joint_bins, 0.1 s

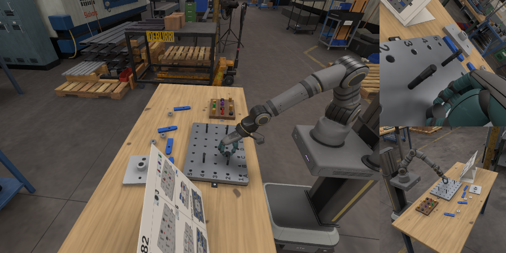R joints -42 31 -26 99 14 17 2, 557 179 41, 0 0 -100, 99 15 0, 17, tips 13 22 104, 18 52 106, 3 52 106. Torso joints 506. Base. Camera 656 762 633, 9 -79 -61, -99 -10 -1

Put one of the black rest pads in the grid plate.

128 128 128 128 128 128 128 47 128 124 129 128 130 129 128 128 128 128 128 128 128
